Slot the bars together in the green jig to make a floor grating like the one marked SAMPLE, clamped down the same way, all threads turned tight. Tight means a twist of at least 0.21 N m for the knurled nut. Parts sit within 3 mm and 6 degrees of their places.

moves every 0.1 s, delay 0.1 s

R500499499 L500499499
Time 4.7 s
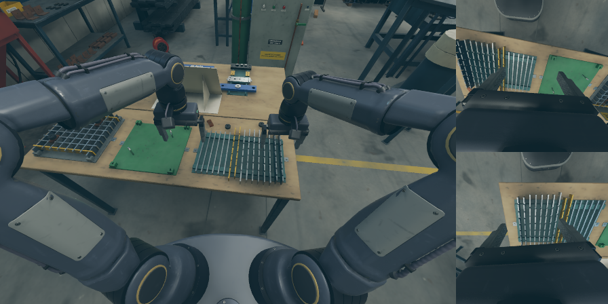C553 R544621349500600500400500502110e574536282 L464608345500600500400500502110e430533276

B505502498
B516506493
B531510487
B542514483
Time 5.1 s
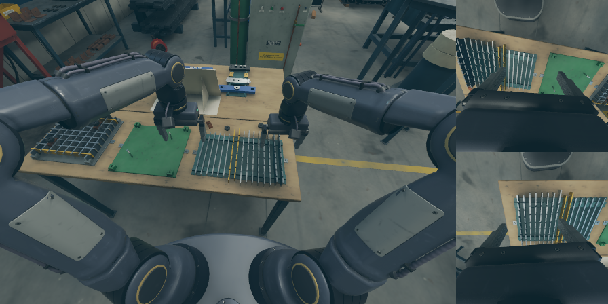C553 R544621350500600500400500502110e574536282 L464608346500600500400500502110e430533276

B549516480
B549517480
B543515482
B533511486
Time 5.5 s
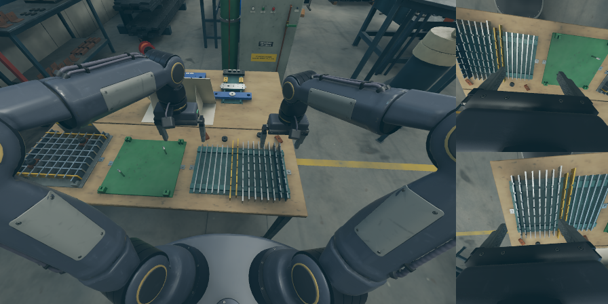C554 R544622349500600500400500502110e575536280 L464608345500600500400500502110e431533273

B517505493
hold
hold
hold
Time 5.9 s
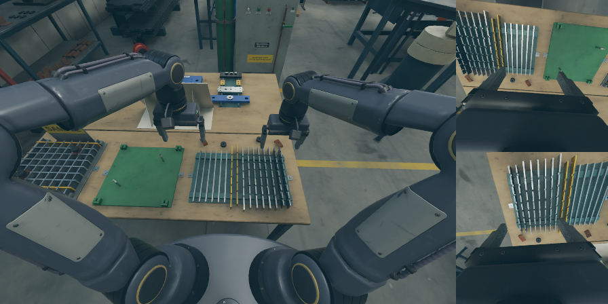C554 R544621348500600500400500502110e574536281 L464608344500600500400500502110e430533276

hold
hold
hold
hold
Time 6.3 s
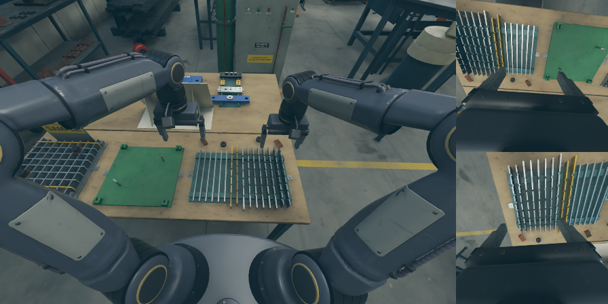C553 R544621349500600500400500502110e574536282 L464608345500600500400500502110e430533276

R513499492 L511505498500500500460
R527498486 L524511497500500500460
R538498481 L536516495500500500460
R542498479 L542520494
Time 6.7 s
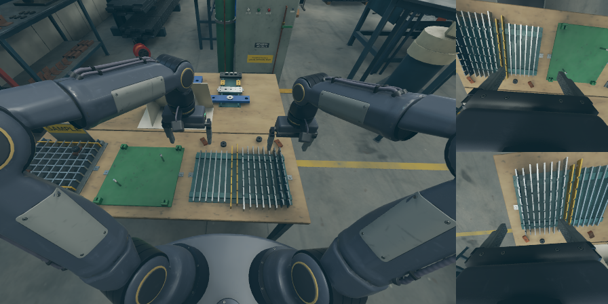C553 R551621346500600500400500502110e576535278 L471611345500600500400500502110e432533279

R544497477 L546523494500500500460
R544497477 L547523494500500500460
R545497477 L548522494501500499460
R544498478 L547522494501500499460
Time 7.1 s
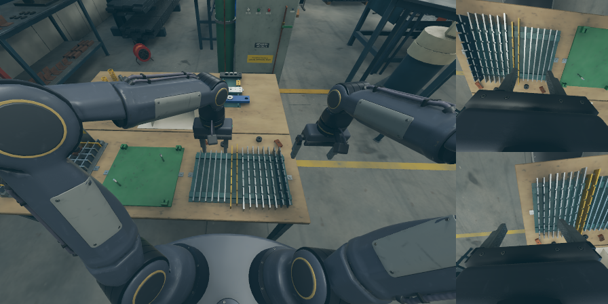C553 R573620335499600500400499502110e580533262 L493623343500600500400500502046e443535289

R543498478 L546522494500500500471
R545497477 L547523494
R544497477 L547522494
R544497477 L547523494
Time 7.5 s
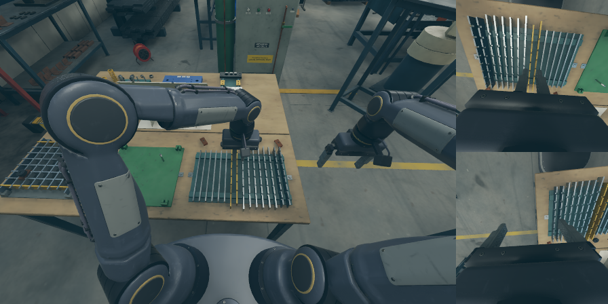C553 R593619326499600500400499502110e580533254 L514633341499600500400499502017e458540298

R543497478 L546522494
R544497477 L547523494
R543497477 L547523494
R540497479 L545522495
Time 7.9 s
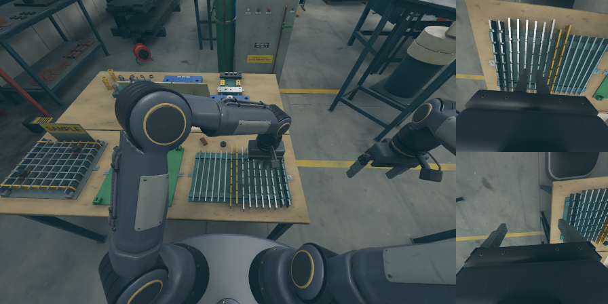C553 R612619317499600500400499502110e579533251 L534643339499600500400499501017e475547303

R534498482 L545523495
R526498486 L544524494
R514498491 L540525495
L534525496
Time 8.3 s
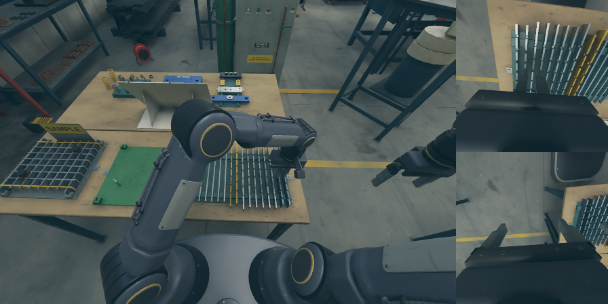C553 R623618311499600500400499502110e579533252 L553653337499600500400499502017e491559306

R499499499 L524524497
L513520498
L504511499
L501503499501501499500
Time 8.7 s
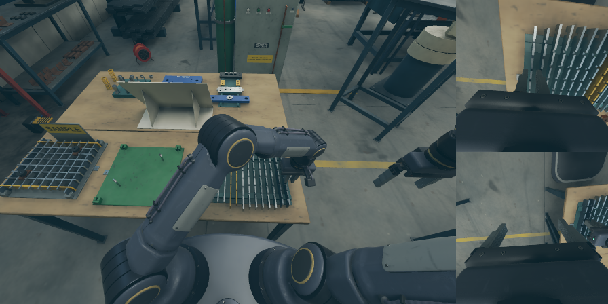C553 R623618311500600500400500502110e579533252 L561662336499600500400499502017e499566306

hold
L499499499
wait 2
L498499499
R498498498 L498498498
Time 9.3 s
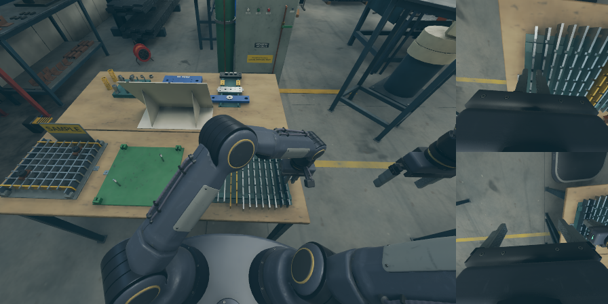C553 R623618311500600500400500502110e579533252 L561662336500600500400500502017e499566306

hold
hold
hold
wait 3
L499506511
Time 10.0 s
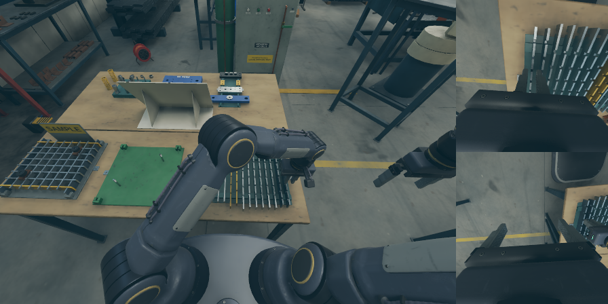C553 R623618311500600500400500502110e579533252 L561662336500600500400500502017e499565306

L499512522
L499517528
L500519528
L500519521500499500500
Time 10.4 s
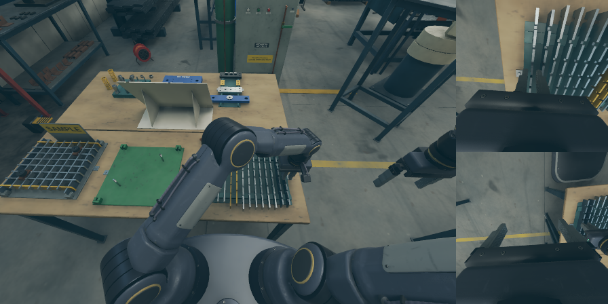C553 R623618311500600500400500502110e579533252 L561667344500600500400500502017e500571310

L499515513500499500483
L499508506
L499503502
hold
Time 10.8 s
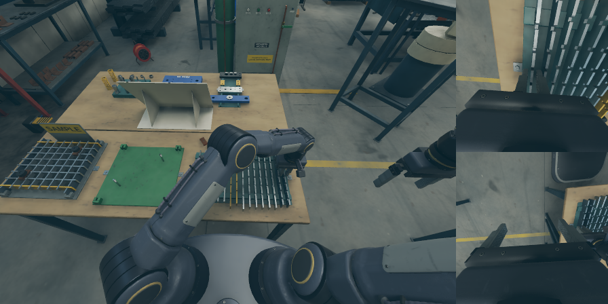C553 R623618311500600500400500502110e579533252 L561673351499600500400499502016e501579314

hold
hold
hold
L499487499
L498473499
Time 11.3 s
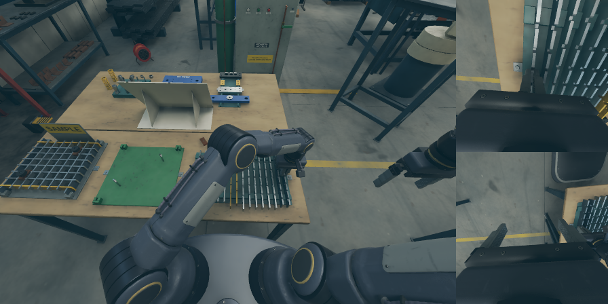C553 R623618311500600500400500502110e579533252 L561672351499600500400499502005e501579313

L495458500
L487453499
L471465500
L455481501e463469503
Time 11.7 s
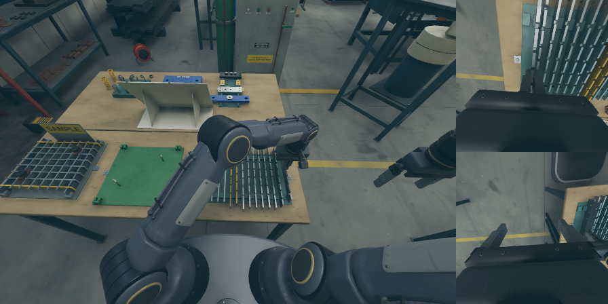C553 R623618311500600500400500502110e579533252 L555656351500600500400500502005e494567311

L446492502501500500500
L445495501
L446497501
L446498501500500500500
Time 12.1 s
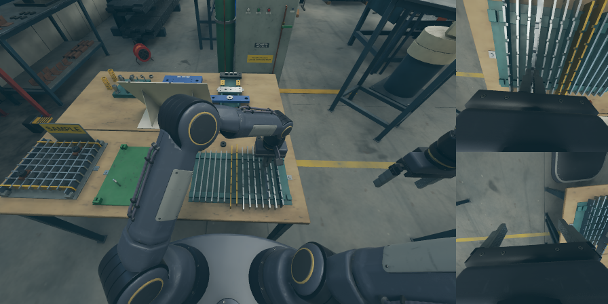C553 R623618311500600500400500502110e579533252 L532654352500600501400500502005e477555312

L444498501
L446498501
L446498501
L446498501501500500500
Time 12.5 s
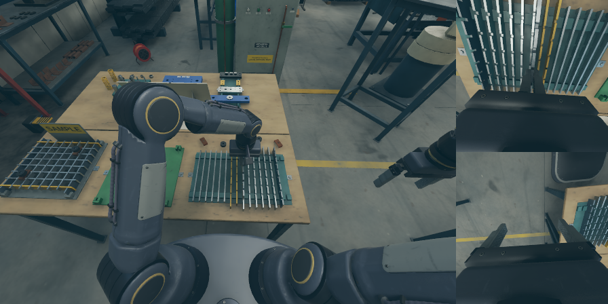C553 R623618311500600500400500502110e579533252 L511654352500600501400500502005e465550310

L445498501
L445498501
L446498501
L446498501
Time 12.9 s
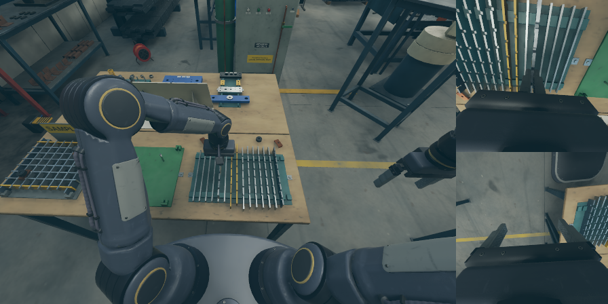C553 R624618311500600500400500502110e579533252 L488654353501600502400501502005e451545307

L445498501501499500500
L446498501
L447498501
L446498502
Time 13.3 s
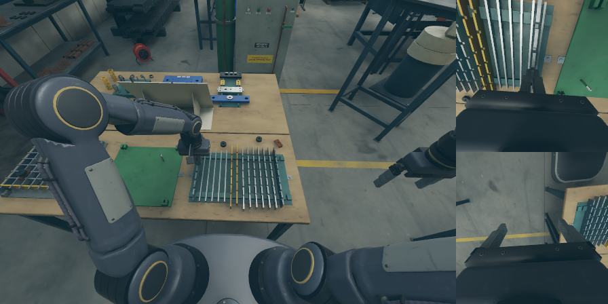C553 R624618311500600500400500502110e579533252 L465654353501600503400501502005e438543302

L446499502501500501500
L447501501
L452508500
L462516500
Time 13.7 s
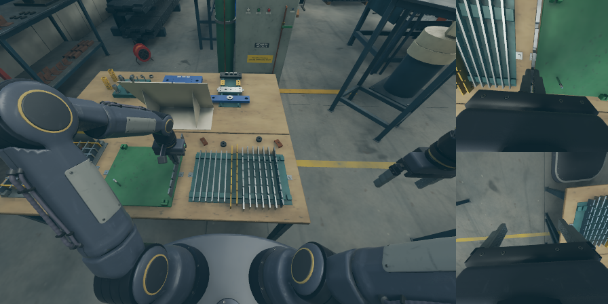C553 R624618311500600500400500502110e579533252 L442655354500600504400500502005e427542297

L478521500
L493521500
L500513499
hold
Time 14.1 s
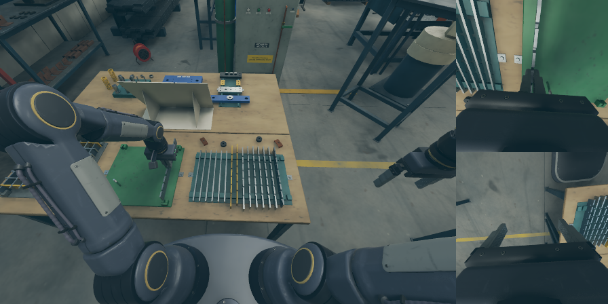C553 R624618311500600500400500502110e580533252 L434665354500600504400500502005e424546301

hold
hold
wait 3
L501498499
hold
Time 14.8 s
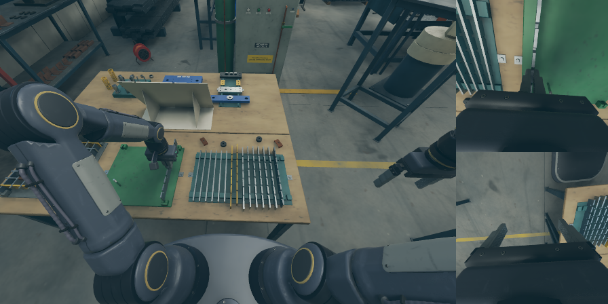C553 R624618311500600500400500502110e579533252 L435665354500600504400500502005e424547302

hold
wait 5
L499499499
L499501499501500499500
L500503498
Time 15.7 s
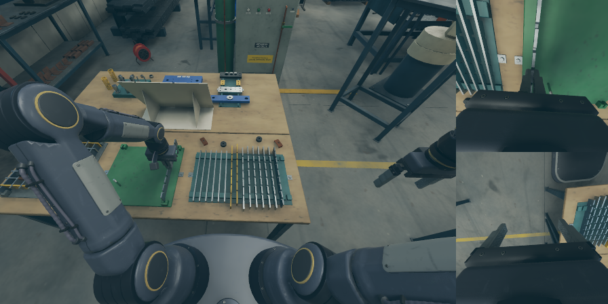C553 R624618311500600500400500502110e579533252 L435665354500600505400500502005e424547302

L501502498500500500500
L501501500
L502500500
L502500498
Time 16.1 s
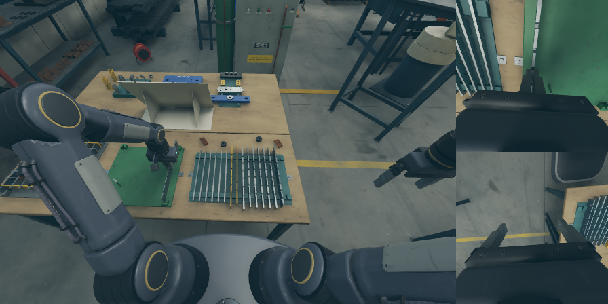C553 R624618311500600500400500502110e579533252 L435667354500600504400500502005e424547303

L501501497499500500500
L500503495498500500500
L499503496498499500500e496505504
L499502498
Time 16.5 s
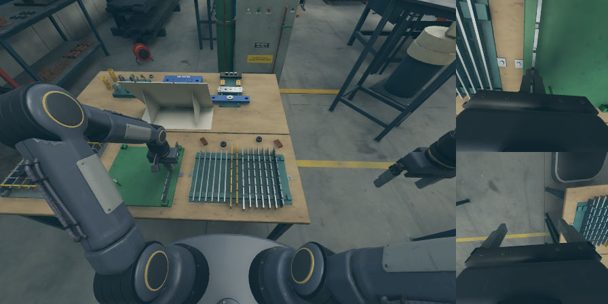C553 R624618311500600500400500502110e579533252 L435668353500600502400500502005e424548304

L498501498499500499500
L497501498498500500500
L498503499
L500505500498500500500
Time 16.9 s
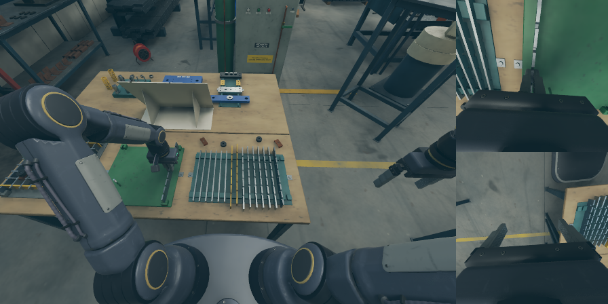C553 R624618311500600500400500502110e579533252 L435669353500600501400500502005e423549304

L500507500
L500508500
L500504500
hold
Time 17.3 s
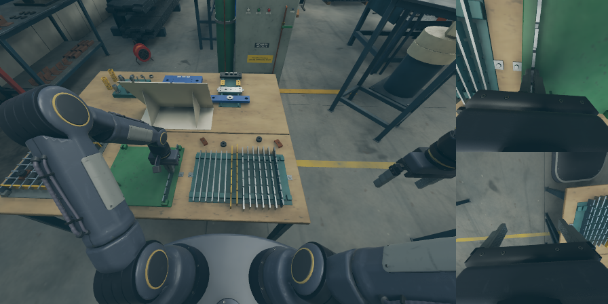C553 R624618311500600500400500502110e579533252 L435673353500600500400500502005e423551308

hold
L500501500500500500512
hold
hold
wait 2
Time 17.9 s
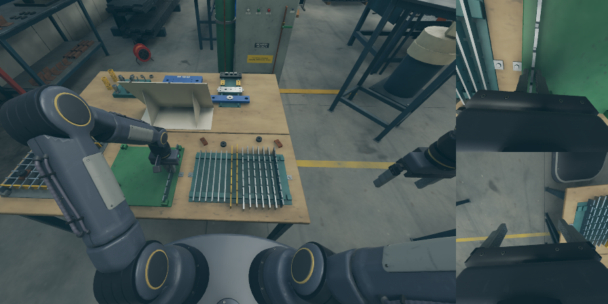C553 R624618311500600500400500502110e579533252 L435673354500600500400500502017e423552308

hold
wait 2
L500487499
L502475499
L513469497
